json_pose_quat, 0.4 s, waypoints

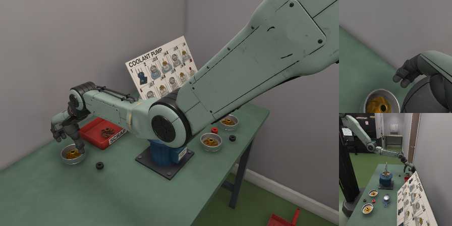R 777 31 71, 0 0 -100, 100 7 0, 95, tips 20 -1 149, 31 113 150, 8 114 150, -13 48 80. Camera 85 327 678, 51 -63 -58, -77 -63 1
{"arm": {"position": [0.777, 0.031, 0.071], "rotation": [0.000, -0.682, -0.731, 0.002], "gripper": 0.095, "thumb": [0.020, -0.001, 0.149], "index": [0.031, 0.113, 0.150], "middle": [0.008, 0.114, 0.150], "ring": [-0.013, 0.048, 0.080]}}

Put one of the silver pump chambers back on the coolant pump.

{"arm": {"position": [0.776, 0.031, 0.027], "rotation": [-0.001, -0.682, -0.731, 0.001], "gripper": 0.094, "index": [0.031, 0.113, 0.149], "middle": [0.009, 0.114, 0.150]}}
